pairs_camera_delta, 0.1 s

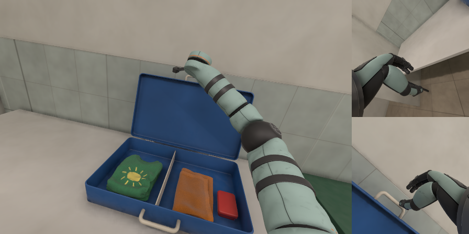R 91 -216 696, 5 26 96, 24 -94 24, 30, tips 13 18 105, 18 61 105, 4 61 105. L -610 217 116, -22 82 52, 30 57 -77, 44, tips 12 -11 104, 18 -67 105, 3 -68 105. Base. Head -40 14. Camera 547, 14 -91 -40

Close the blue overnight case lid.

R: position x=+1 y=+1 z=+5 grip=-1 thumb thumb_x=+0 thumb_y=+0 thumb_z=-1 index index_x=+0 index_y=+0 index_z=+0 middle middle_x=+0 middle_y=+0 middle_z=+0 | L: rotation rx=+0.0 ry=+0.0 rz=+0.0 grip=+1 thumb thumb_x=+0 thumb_y=+0 thumb_z=+0 index index_x=+0 index_y=+0 index_z=+0 middle middle_x=+0 middle_y=+0 middle_z=+0 | base forward=+0 left=+0 turn_left=+0.0 | head pan=+0.1 tilt=+0.1
